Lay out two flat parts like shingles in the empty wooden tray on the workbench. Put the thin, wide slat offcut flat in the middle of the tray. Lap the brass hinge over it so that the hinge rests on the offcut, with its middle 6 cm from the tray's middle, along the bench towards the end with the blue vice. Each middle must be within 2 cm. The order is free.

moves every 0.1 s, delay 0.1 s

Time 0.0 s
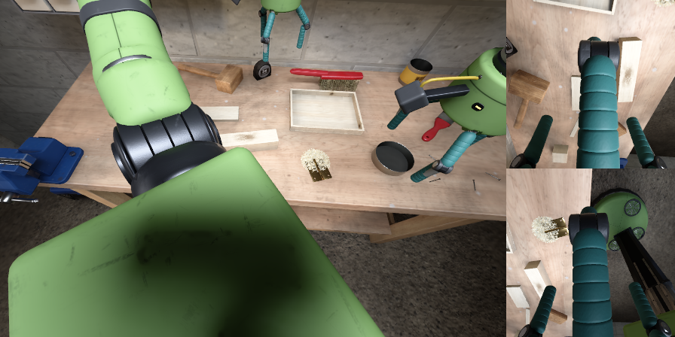C562 R567570294500600500553500415102e587514227 L513574373500600500553500415102e449520345

hold
L498506500
L494516501500500499500
L490527502500500497500
L486535503500500495500
L486540503500501494500e474540501
L485542503500501493500e475522494
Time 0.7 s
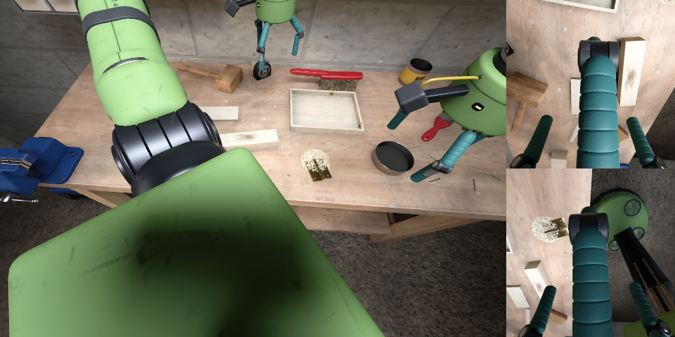C562 R567570294500600500553500415102e587514227 L510581374503600500553499415102e444527347

L485541502500501493500e478498487
L482540502500501492500e480486484
L476542503500501492500
L467546506500500490500
L458549508500500489500
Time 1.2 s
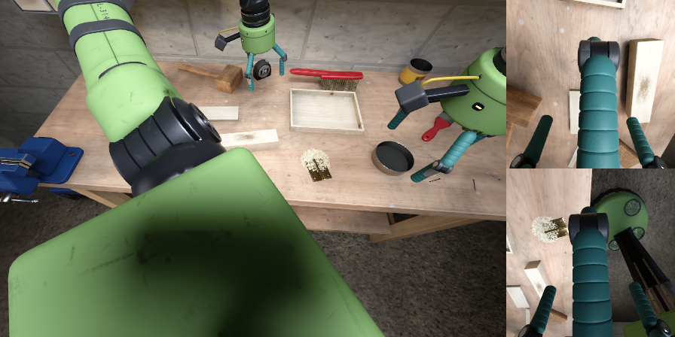C562 R567569294500600500553500415102e587514227 L505596375512599500551494414102e435529342

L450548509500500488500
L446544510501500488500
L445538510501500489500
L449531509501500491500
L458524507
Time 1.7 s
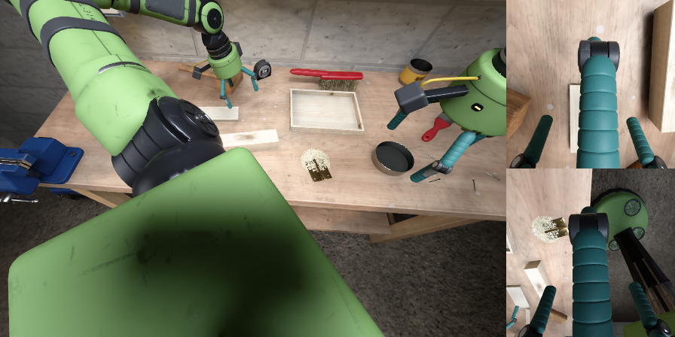C562 R567570294500600500553500415102e587514227 L486616378530596500549485414102e427527334

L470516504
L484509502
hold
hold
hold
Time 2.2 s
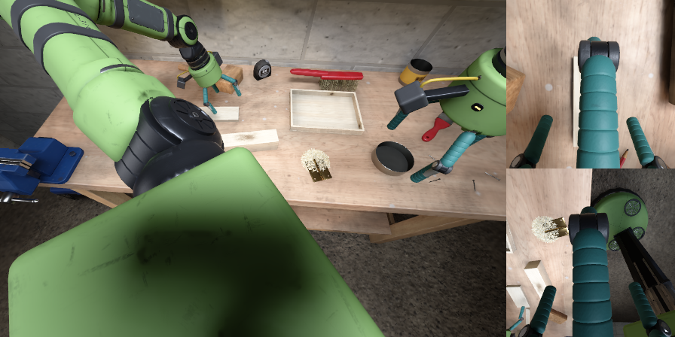C562 R567570294500600500553500415102e587514227 L474623380534594501548483414102e423529332

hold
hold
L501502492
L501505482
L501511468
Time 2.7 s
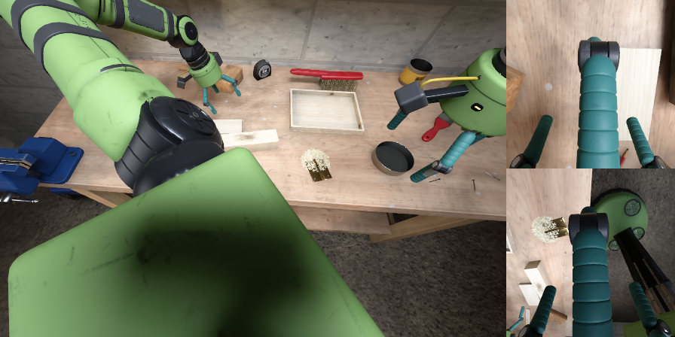C562 R567570294500600500553500415102e587514227 L474623380534594500548483414102e423529332

L502517459500501499500
L502522462
L502525471
L501523484
L501519493
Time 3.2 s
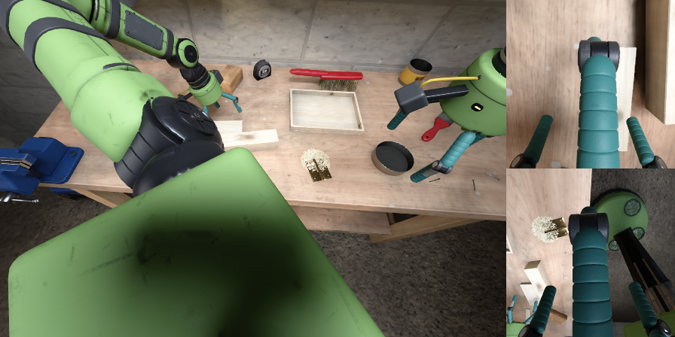C562 R567570294500600500553500415102e587514227 L475629367534594500547483413102e422526330

L500512498
L500507500
hold
hold
hold
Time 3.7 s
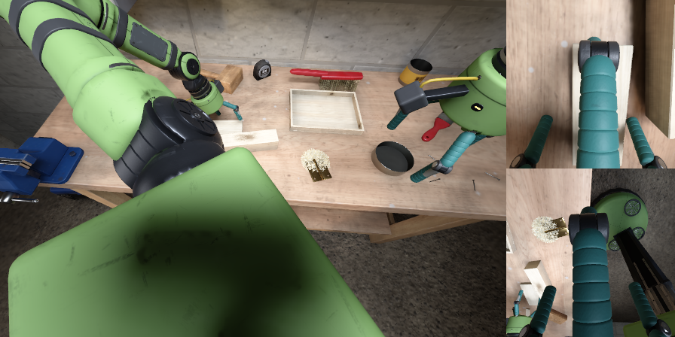C562 R567570294500600500553500415102e587514227 L475635365535594500547483413102e423528332

L500501500500500500460
hold
hold
hold
hold
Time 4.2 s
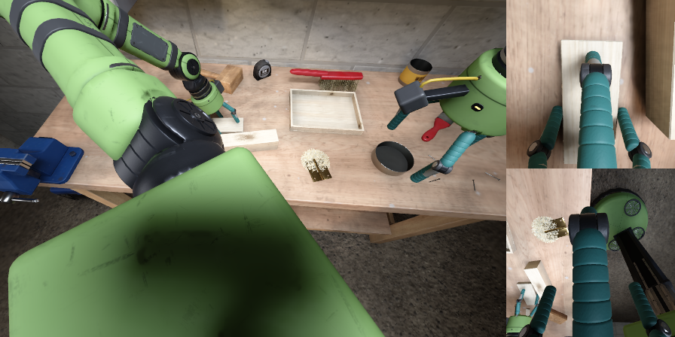C562 R567570294500600500553500415102e587514227 L475635365535594500547483413074e423528332

hold
L500499501
L500490501
L501478501
L503462501
L505453500
L509456501
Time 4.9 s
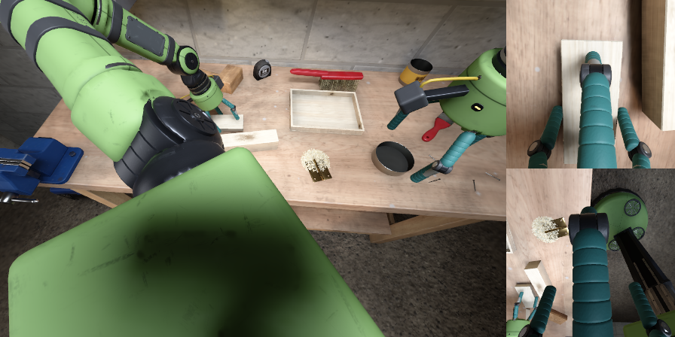C562 R567570294500600500553500415102e587514226 L475631365535594500547483413074e422525329

L511466501
L509481501499500500500
L505491501
L502497501
hold
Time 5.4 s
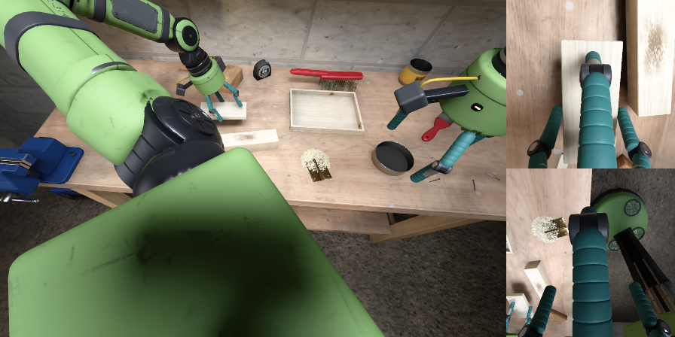C562 R567570294500600500553500415102e587514227 L478617366534594500547483414074e421520325

hold
hold
L511500502
L524500504
L543500508
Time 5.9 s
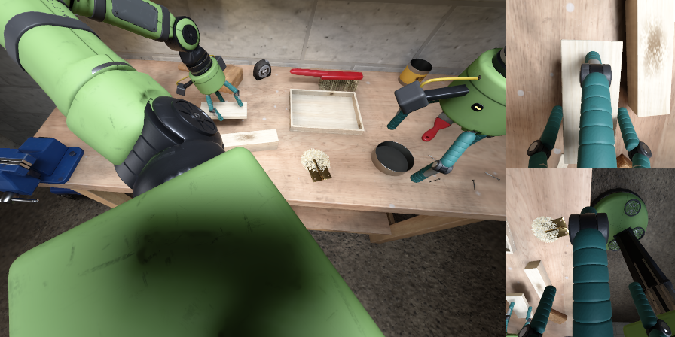C562 R567570294500600500553500415102e587514227 L478616366534594500547482414074e421520325

L557501510500501500500
L567501512501502500500
L571500512
L572500512501502500500
L572499512
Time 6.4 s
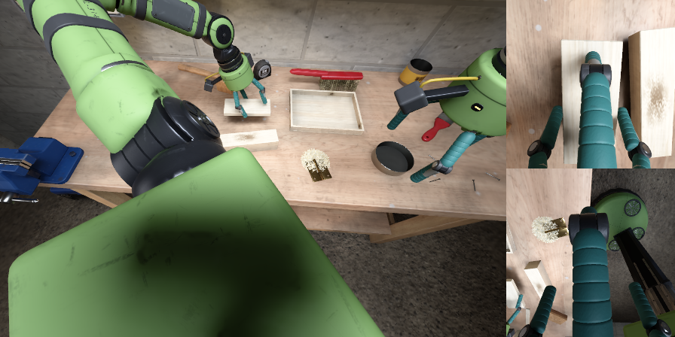C562 R567570294500600500553500415102e587514227 L500617370534594499546483413074e430527338

L572499512500502499500
L572499513
L572500514501501499500
L572500513501501499500
L573501512
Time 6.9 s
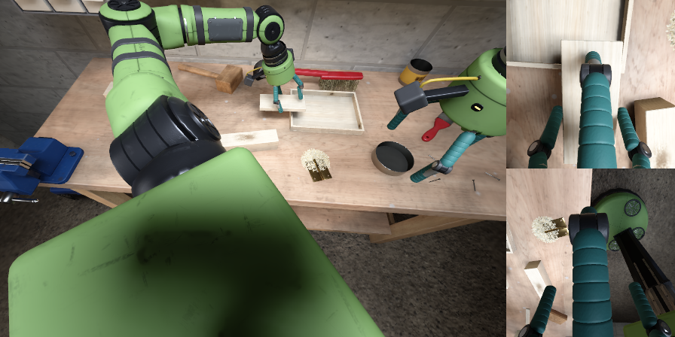C562 R567570294500600500553500415102e587514227 L529617375534594498543482412074e445558350

L574502511501502500500
L573509510
L568518509501503500500
L554530507
L537538505
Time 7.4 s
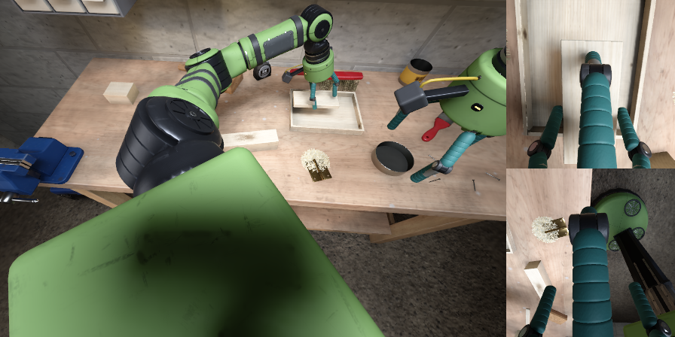C562 R567570294500600500553500415102e587514227 L558619380534594497542482411074e476578352

L520537503
L509529502
L502519502
L500512501
hold
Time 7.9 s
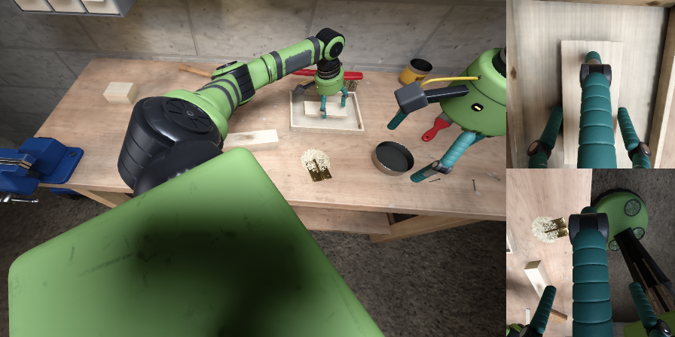C562 R567570294500600500553500415102e587514227 L568631381534594497541483410074e487582349

hold
hold
R505500492 L500501500500500500528
R511500483 L500499500
R520500468 L500490500
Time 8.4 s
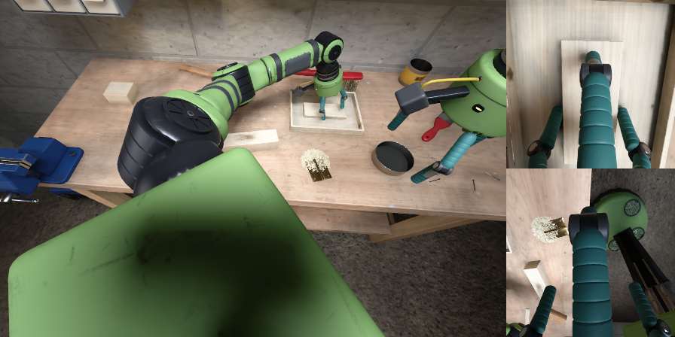C562 R567570293500600500553500415102e588514226 L568633381534594498540483410075e487583349

R527500456 L500478496501500501500
R532500447 L496469482503500504500
R534499443e520503442 L491467465505500508500
R535499443e516504440 L486476448508499513500e490493505
R534499443e512505440 L483486438510499516500
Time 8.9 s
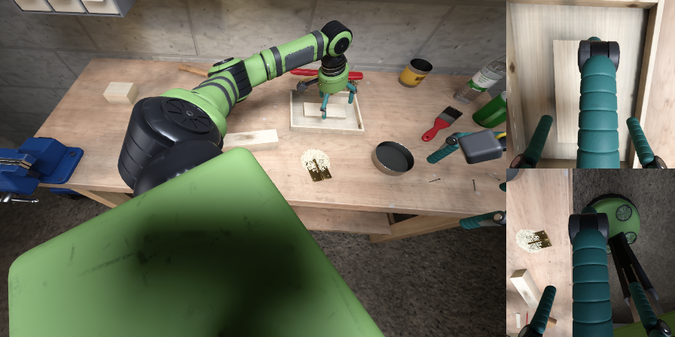C562 R578570277500600501553501415102e596515209 L567626377531595500541486410102e485581350

R533500446 L482496432511499518500
R531501450 L481501431511499518500
R525501459 L482503430510498518500e523506493
R518500470 L482503431510498518500e530499494
R510500483 L482503433510499518500e536489496
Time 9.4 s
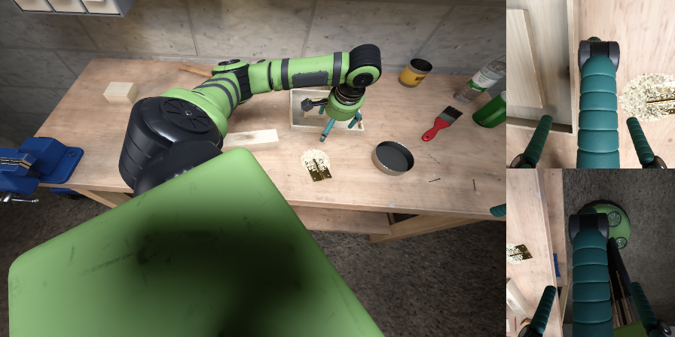C562 R591570256500600501553501415102e600518186 L560622351508599515543510410102e487581350

R505500492 L483503437510499516500e540485495
L485503448507499512500e534484496
R501500500 L489502461504499508500e525488496
L494501477e514492498
hold
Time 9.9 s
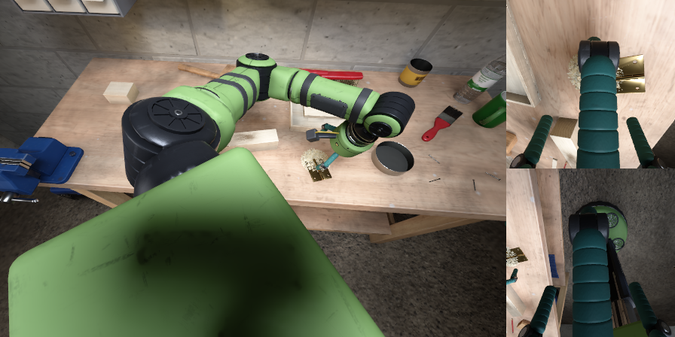C562 R594570251500600500553500415102e600519182 L553623326489596527541529414102e500577348

hold
hold
L500500500
hold
L499503496500501500460
L497508489500501500460e504498499
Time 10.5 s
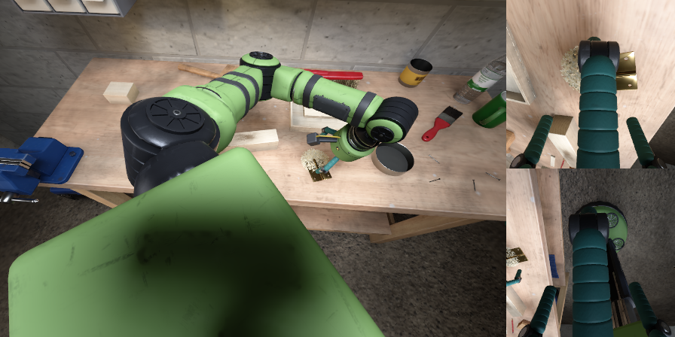C562 R594570251500600500553500415102e600519182 L553624324487596526541529413102e502576348

L496517482500501500460e506496499
L495525479500501500460e509493499
L496527482500501500464e508494499
L498524488e506496499
L499517495e504497499
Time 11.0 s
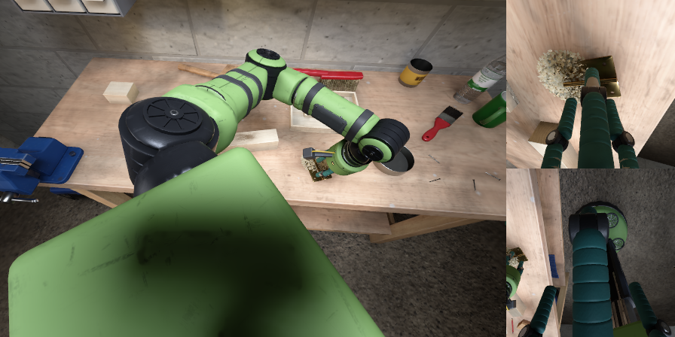C562 R594569251500600500553500415102e600519182 L552630318488596527539530413038e504574347

L500511499
L501507496
L503504489
L504504480e514503492
L506502474e521498490
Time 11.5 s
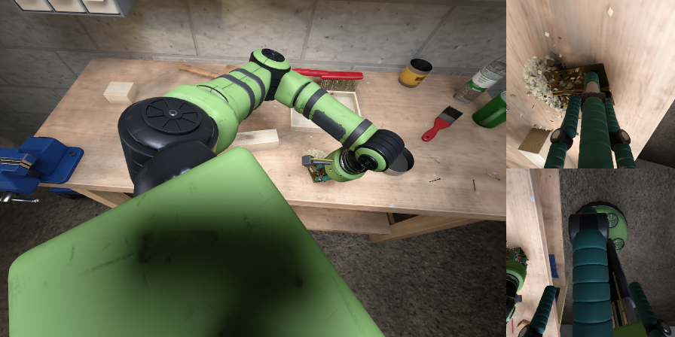C562 R594569251500600500553500415102e600519182 L552634315489596527540529413029e506574347

L507503472e523496489
L506503474e522495489
L504503480e517495491
L502502488
hold
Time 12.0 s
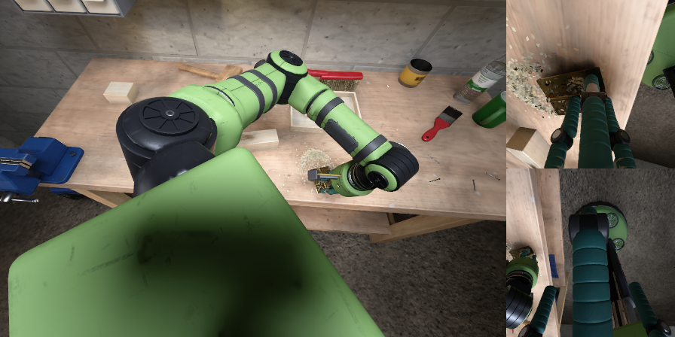C562 R594570251500600500553500415102e600519182 L554635306488596527539530413028e514572342

L500502498
hold
hold
hold
hold
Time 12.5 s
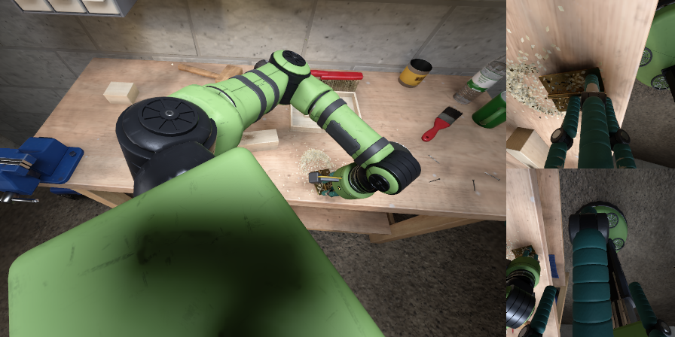C562 R594570251500600500553500415102e600519182 L555635305488596527539529413029e516572342

hold
hold
hold
hold
hold
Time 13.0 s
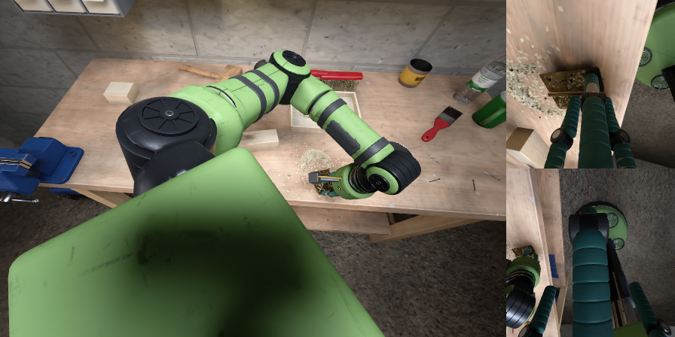C562 R594570251500600500553500415102e600519182 L555635305488596527539529413029e516572342

hold
hold
hold
hold
hold
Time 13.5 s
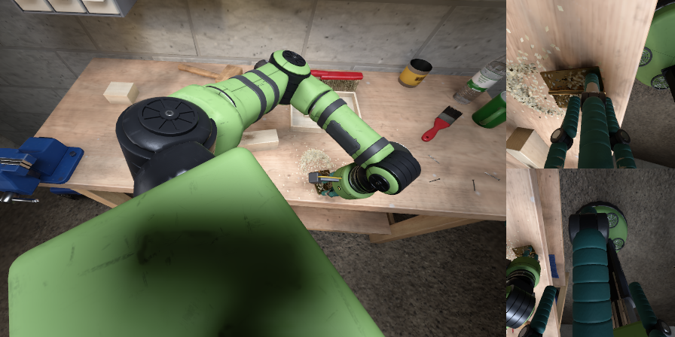C562 R594570251500600500553500415102e600519182 L555635305488596527539529413029e516572342

hold
hold
hold
hold
hold
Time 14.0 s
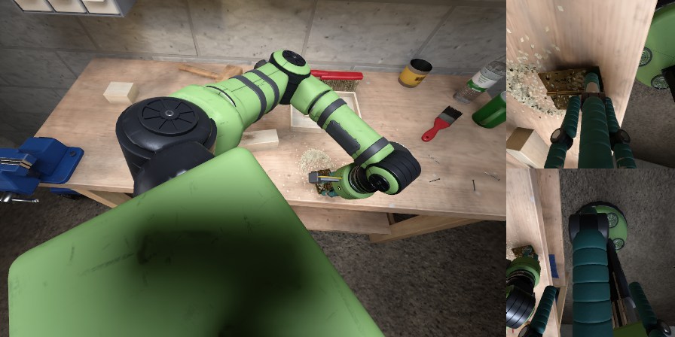C562 R594570251500600500553500415102e600519182 L555635305488596527539529413029e516572342

hold
hold
hold
hold
hold
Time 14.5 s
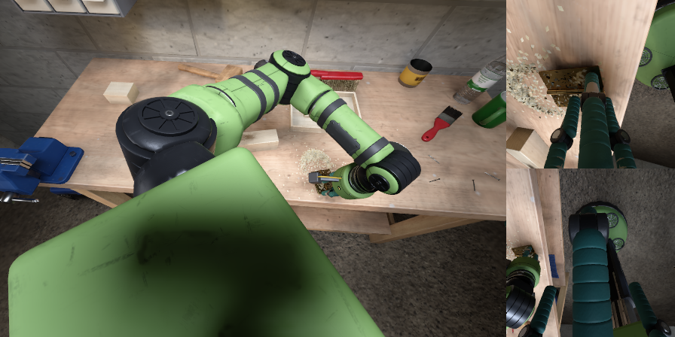C562 R594570251500600500553500415102e600519182 L555635305488596527539529413029e516572342

hold
hold
hold
hold
hold
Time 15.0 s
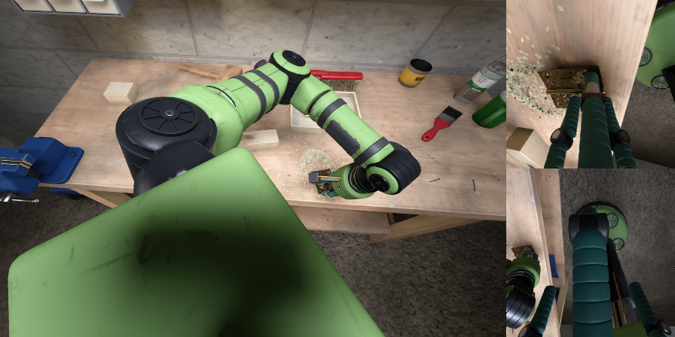C562 R594570251500600500553500415102e600519182 L555635305488596527539529413029e516572342

hold
hold
hold
hold
hold
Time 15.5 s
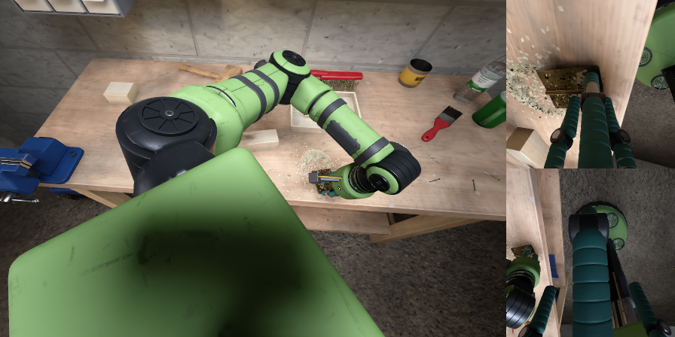C562 R594570251500600500553500415102e600519182 L555635305488596527539529413029e516572342

hold
hold
hold
hold
hold
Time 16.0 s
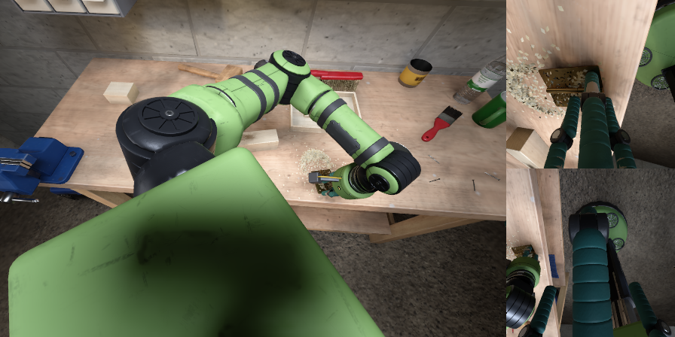C562 R594570251500600500553500415102e600519182 L555635305488596527539529413029e516572342

hold
hold
hold
hold
hold
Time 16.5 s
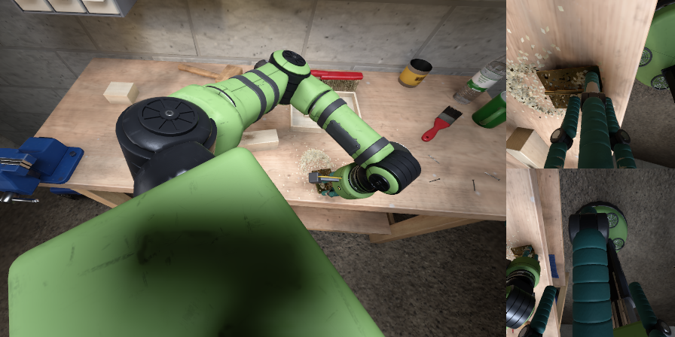C562 R594570251500600500553500415102e600519182 L555635305488596527539529413029e516572342

hold
hold
hold
hold
hold
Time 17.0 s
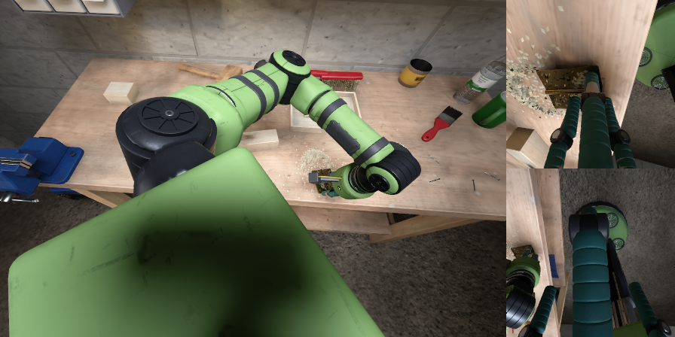C562 R594570251500600500553500415102e600519182 L555635305488596527539529413029e516572342

hold
hold
hold
hold
hold
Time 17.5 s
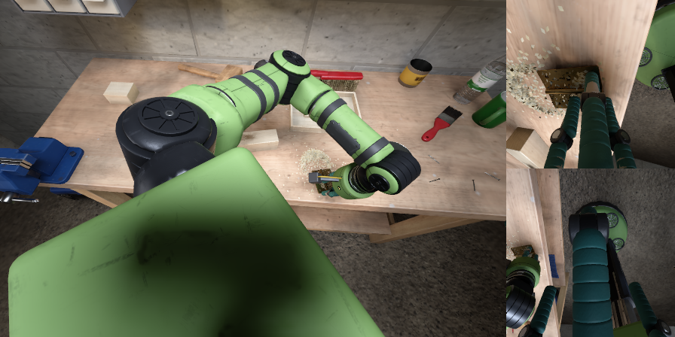C562 R594570251500600500553500415102e600519182 L555635305488596527539529413029e516572342

hold
hold
hold
hold
hold
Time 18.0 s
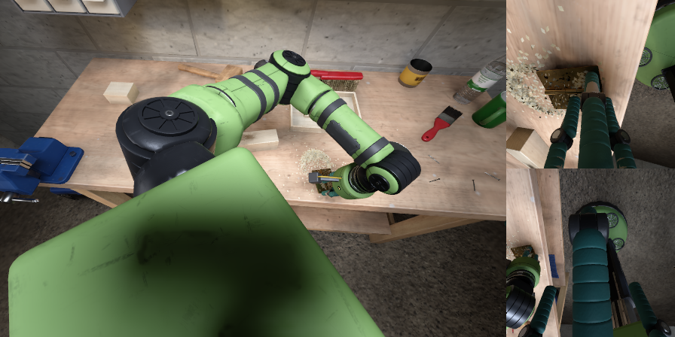C562 R594570251500600500553500415102e600519182 L555635305488596527539529413029e516572342

hold
hold
hold
hold
hold
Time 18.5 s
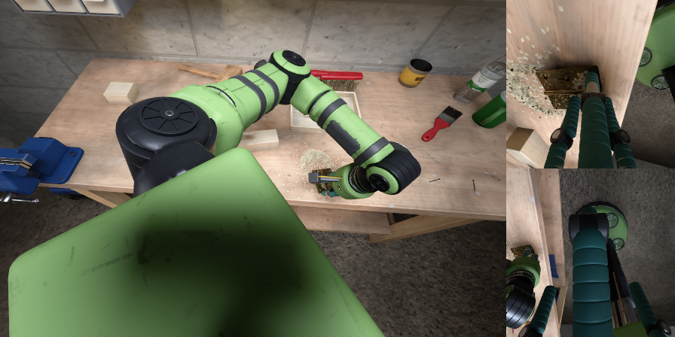C562 R594570251500600500553500415102e600519182 L555635305488596527539529413029e516572342

hold
hold
hold
hold
hold
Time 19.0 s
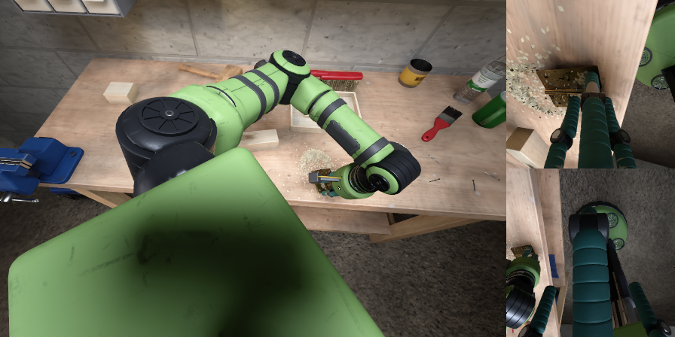C562 R594570251500600500553500415102e600519182 L555635305488596527539529413029e516572342

hold
hold
hold
hold
hold
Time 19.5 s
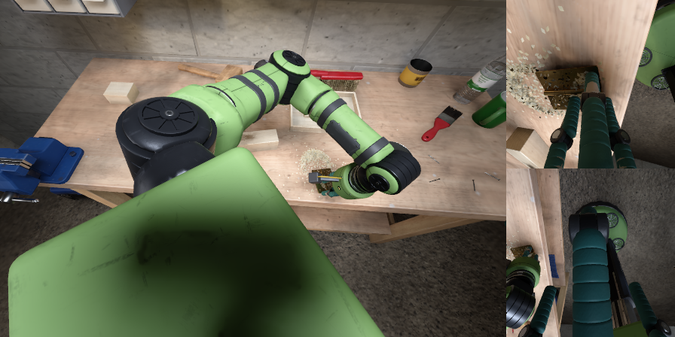C562 R594570251500600500553500415102e600519182 L555635305488596527539529413029e516572342

hold
hold
hold
hold
hold
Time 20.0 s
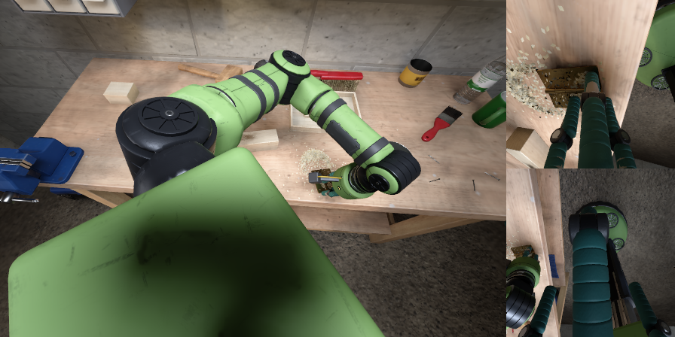C562 R594570251500600500553500415102e600519182 L555635305488596527539529413029e516572342

hold
hold
hold
hold
hold
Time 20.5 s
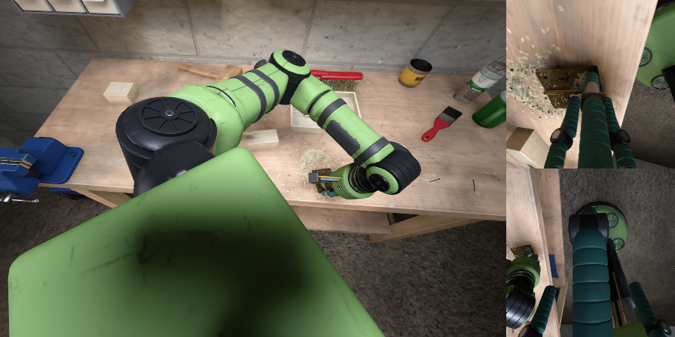C562 R594570251500600500553500415102e600519182 L555635305488596527539529413029e516572342

hold
hold
hold
hold
hold
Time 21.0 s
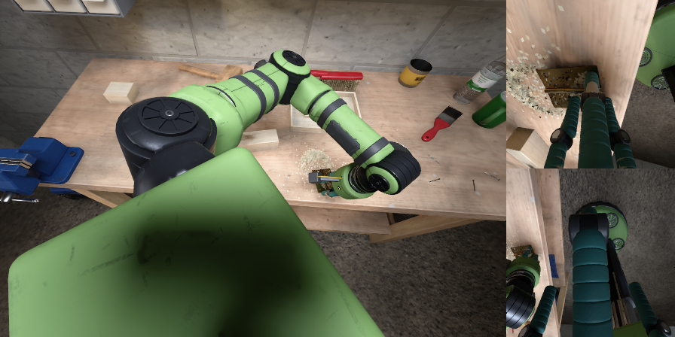C562 R594570251500600500553500415102e600519182 L555635305488596527539529413029e516572342

hold
hold
L501496503498499499500
L502491505496497497540
L505489510492493493540
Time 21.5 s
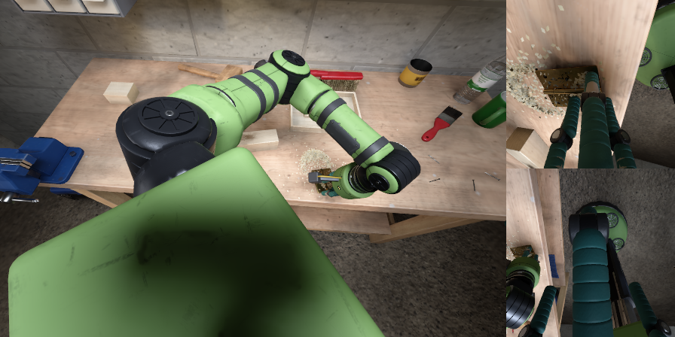C562 R594570251500600500553500415102e600519182 L555635305488596527539529413029e515572342

L508491513489489489540
L509495515487486486540
L510498516486486485531
L510499517487487486500
L509500516488488488500
